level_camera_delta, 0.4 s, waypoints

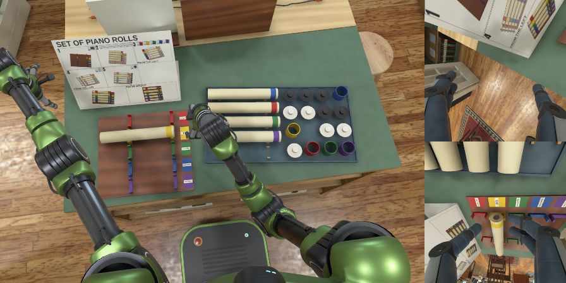R -87 1063 396, -37 92 11, 10 16 -98, 46, tips 0 -32 145, 12 31 147, -12 31 146. L -606 998 517, -14 87 47, 36 49 -79, 126, tips 0 75 145, 12 -74 147, -12 -74 147. Base. Camera 1194, 0 95 30, 100 0 0

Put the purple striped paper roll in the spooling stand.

R680523488514507495501t500500500i500500500m500500500 L500500500 B500500500
